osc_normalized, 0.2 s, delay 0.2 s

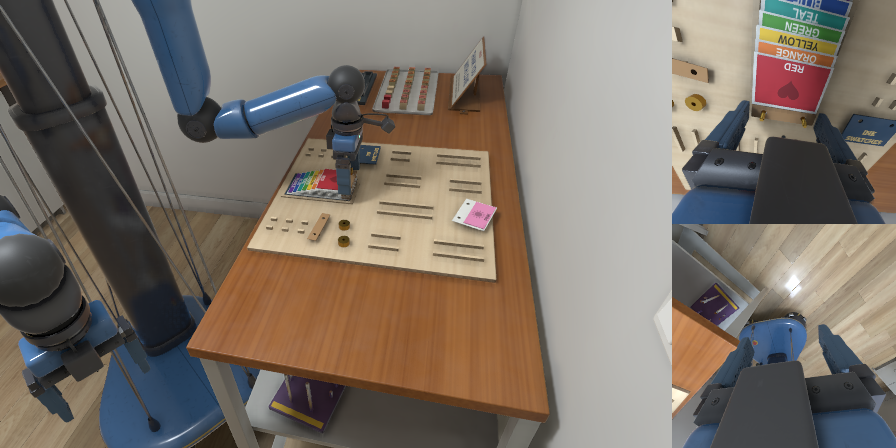R 474 -166 90, 0 0 -100, 0 -100 0, 94. L 291 453 50, 0 0 -100, -58 81 0, 94. Base. Camera 940 -117 626, -60 48 -64, 66 75 -5

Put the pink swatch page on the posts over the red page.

[0.000, 0.000, 0.000, 0.000, 0.000, 0.000, -1.00, 0.000, 0.000, 0.056, 0.000, 0.000, 0.000, -1.00, 0.000, 0.000, 0.000]
